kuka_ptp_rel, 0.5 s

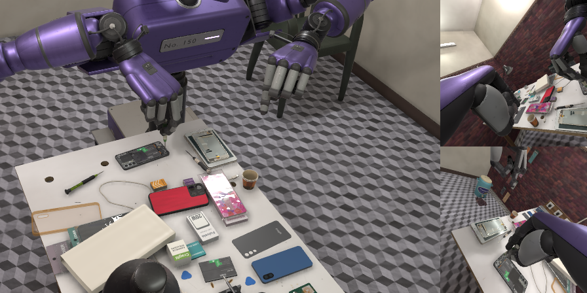R joints 132 69 -75 139 90 -78 49, 601 -294 100, 8 3 -100, 90 43 8, 0, tips 27 72 217, 41 93 219, 10 97 219, -18 76 98, -39 73 89. L joints 153 41 -114 120 48 -15 74, 769 -29 206, 35 -51 -79, -45 65 -61, 0, tips 37 -77 140, 30 -84 218, 11 -76 130, -17 -70 116, -38 -68 105. Torso joints 92. Camera 1810 -852 1126, -65 42 -64, 48 87 8

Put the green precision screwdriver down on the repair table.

R: PTP_REL {A1 1.46, A2 -4.97, A3 -0.80, A4 0.19, A5 -1.72, A6 -5.13, A7 2.20}
